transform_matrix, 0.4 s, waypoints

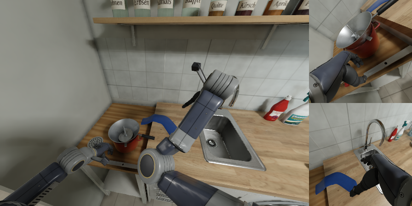R 547 -162 1205, 39 39 -84, 60 -80 -9, 96, tips 15 -12 123, 21 106 124, 4 106 125, -13 107 122, -28 104 102. L 399 286 916, 0 0 -100, -99 10 0, 35, tips 15 -22 124, 24 -72 125, 6 -72 125, -10 -40 66, -22 -39 60. Base. Camera 120 7 1508, 81 4 -59, 5 -100 0
right matrix: 0.703 0.598 0.386 0.547 0.465 -0.796 0.387 -0.162 0.538 -0.092 -0.838 1.205; gripper: 0.096; thumb: 0.015 -0.012 0.123; index: 0.021 0.106 0.124; middle: 0.004 0.106 0.125; ring: -0.013 0.107 0.122; little: -0.028 0.104 0.102
left matrix: -0.100 -0.995 0.001 0.399 -0.995 0.100 -0.003 0.286 0.003 -0.001 -1.000 0.916; gripper: 0.035; thumb: 0.015 -0.022 0.124; index: 0.024 -0.072 0.125; middle: 0.006 -0.072 0.125; ring: -0.010 -0.040 0.066; little: -0.022 -0.039 0.060
base: 0.000 0.000 0.000

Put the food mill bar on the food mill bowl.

right matrix: 0.702 0.598 0.387 0.547 0.465 -0.796 0.388 -0.162 0.540 -0.093 -0.837 1.205
left matrix: -0.092 -0.996 0.000 0.392 -0.996 0.092 -0.003 0.252 0.003 0.000 -1.000 0.917; index: 0.024 -0.071 0.126; middle: 0.006 -0.071 0.125; little: -0.021 -0.040 0.060
